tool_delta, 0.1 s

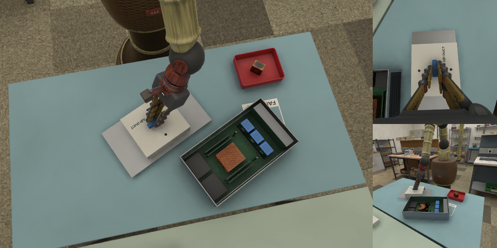R -88 832 261, -33 91 -25, -60 1 80, 13. Camera 914, 1 96 28, 100 -1 0

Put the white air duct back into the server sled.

R504500491500500500487
